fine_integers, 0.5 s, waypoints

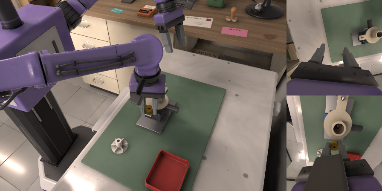R 551 -69 97, 0 0 -100, 97 22 0, 27. L 565 187 167, 30 -16 -94, -47 -88 0, 57. Camera 704 -459 582, -28 64 -71, 94 35 -5
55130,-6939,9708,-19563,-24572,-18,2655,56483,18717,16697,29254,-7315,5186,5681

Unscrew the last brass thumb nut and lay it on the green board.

55158,-6938,9774,-2477,-31305,-11,0,56480,18710,16690,29254,-7315,5186,5681
